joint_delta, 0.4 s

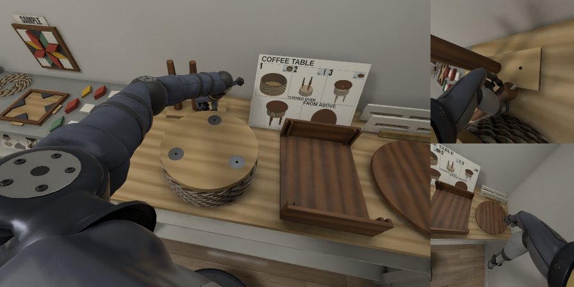R joints 108 71 -66 120 -93 98 -132, 443 -304 1295, 0 0 -100, 100 0 0, 96, tips 15 -12 123, 21 106 124, 4 106 125, -13 107 122, -28 104 102. L joints 67 37 -87 44 55 -74 86, 618 465 850, -20 -11 -97, -29 -94 16, 20, tips 15 -22 124, 18 -69 125, 6 -45 63, -10 -41 57, -22 -42 51. Torso joints 779. Base. Head 37 52. Camera 111 45 1484, 49 37 -78, 60 -80 0

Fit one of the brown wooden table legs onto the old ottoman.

R500500500500500500500500t500500500 L478621513640512524451485t504465487i502533486m500500501r500499499l500500500 B500500500 E500500
